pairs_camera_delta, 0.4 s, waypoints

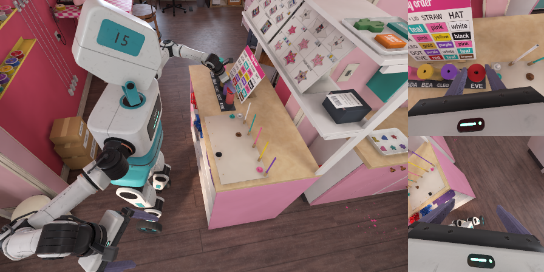R -186 314 615, 40 43 81, -42 87 -25, 128. L 178 -308 1302, 51 38 77, 30 77 -57, 55. Base. Camera 1878, 4 -60 -80

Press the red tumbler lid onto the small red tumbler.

R: position x=+0 y=+0 z=+0 | L: position x=+4 y=+2 z=+18 rotation rx=+0.2 ry=+0.1 rz=-0.1 grip=-10
